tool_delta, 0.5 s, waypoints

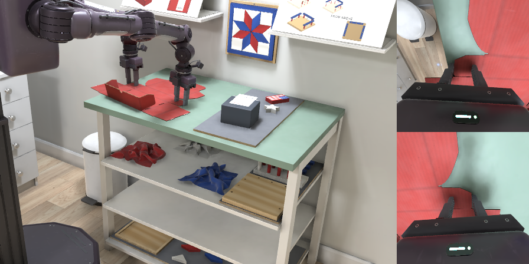R -45 713 1833, -5 100 5, 72 7 -69, 41. L -275 716 2048, 5 100 -5, 73 -7 -67, 41. Base. Camera 730, 2 42 91, 100 -4 0

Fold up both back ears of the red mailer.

R499481471502500500499 L500504501498500500499 B500500500
